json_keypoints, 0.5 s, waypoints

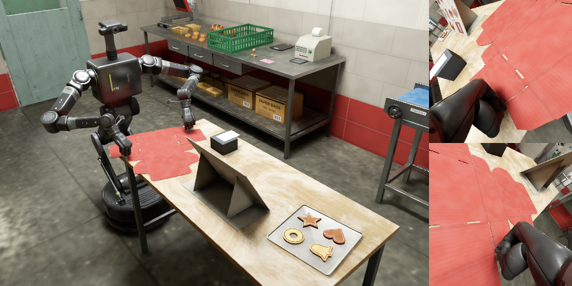R 439 -195 833, -12 -6 -99, 90 42 -14, 0, tips 21 44 80, 17 46 124, 6 43 74, -10 40 67, -22 39 60. L 413 239 832, -20 8 -98, -91 36 21, 0, tips 21 -43 81, 18 -44 123, 6 -44 75, -10 -40 66, -22 -39 60. Base. Camera 2104 -836 1879, -69 53 -50, 62 78 -4
{"right": {"points": [454.0, -187.8, 952.2, 430.4, -199.4, 834.6, 448.4, -191.0, 831.9], "thumb": [20.7, 44.2, 80.2], "index": [17.4, 46.4, 124.1], "middle": [6.2, 43.4, 74.3], "ring": [-10.0, 39.9, 66.6], "little": [-22.4, 39.0, 59.7]}, "left": {"points": [436.2, 228.7, 949.4, 403.5, 242.2, 834.3, 421.6, 234.9, 830.1], "thumb": [20.6, -43.4, 80.7], "index": [17.9, -44.2, 123.3], "middle": [6.5, -43.6, 74.5], "ring": [-9.9, -40.2, 66.1], "little": [-22.0, -38.7, 60.0]}, "base": [0.0, 0.0, 0.000]}

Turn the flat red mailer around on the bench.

{"right": {"points": [490.1, -191.8, 950.4, 482.4, -195.3, 830.3, 500.9, -187.5, 830.6], "thumb": [20.8, 43.9, 80.8], "index": [15.4, 59.6, 127.1], "middle": [6.3, 44.0, 73.8], "ring": [-10.1, 39.9, 66.5], "little": [-21.7, 38.3, 60.0]}, "left": {"points": [413.1, 220.8, 945.5, 369.6, 240.6, 834.9, 387.0, 232.9, 828.5], "thumb": [20.6, -43.8, 80.8], "index": [16.8, -48.6, 125.2], "middle": [6.6, -43.6, 75.1], "ring": [-10.3, -40.0, 65.7], "little": [-22.3, -38.2, 60.6]}, "base": [0.0, 0.1, 0.000]}
